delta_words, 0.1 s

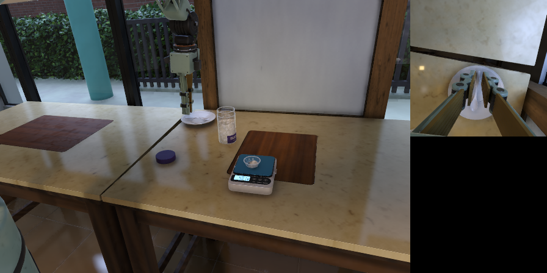R -112 415 1150, -8 100 3, 32 -1 95, 16. Camera 476, -4 43 90, 100 9 0

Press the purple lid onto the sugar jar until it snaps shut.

R up 6 tipaway 0
